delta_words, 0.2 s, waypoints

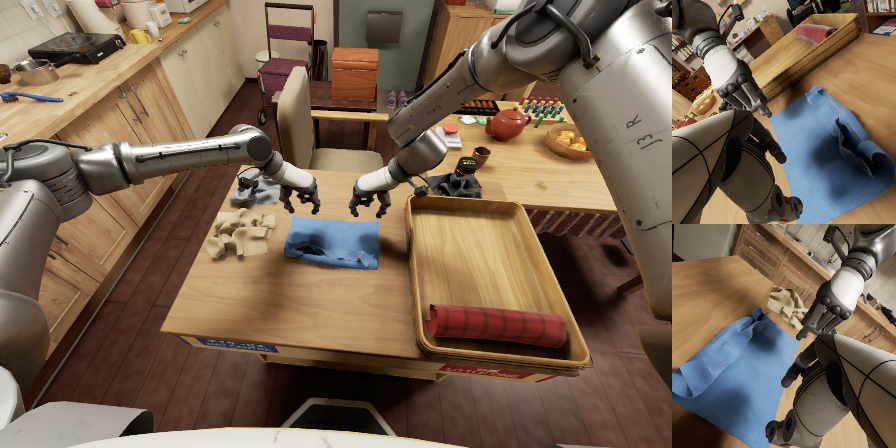R 87 566 497, 1 100 0, -99 1 11, 28, tips 13 20 134, 16 82 135, 7 47 80, -11 43 71. L -93 565 509, 0 100 0, -100 0 4, 29, tips 13 -19 134, 16 -82 135, 7 -47 80, -11 -43 71. Base. Camera 639, 0 78 63, 100 0 0

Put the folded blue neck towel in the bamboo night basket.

R left 1 down 3 away 2 tipaway 0 open 1t500500500i500500501m500500500r500500500 L down 3 away 2 open 1t500500500i500500500m500500500r500500500 B500500500
